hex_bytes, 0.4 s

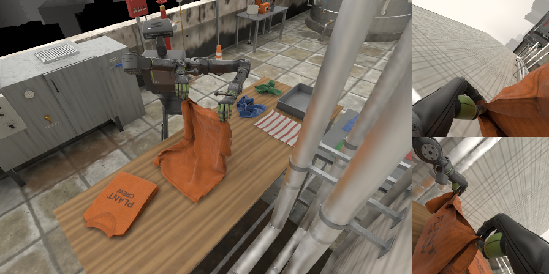R -152 745 1139, -3 81 -59, 28 -56 -78, 0, tips 15 45 122, 22 60 125, 4 60 125, -13 54 121, -28 56 109. L 55 749 930, -14 66 -74, 40 72 57, 0, tips 13 -40 125, 21 -50 125, 5 -51 125, -12 -47 122, -28 -49 109. Base. Camera 1113, -3 68 73, 100 4 0

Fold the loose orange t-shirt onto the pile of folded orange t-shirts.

8077FB800807805808FFF800800800800800800800800800800800800800800800804806802800800800FFF800800800800800800800800800800800800800800800800800800
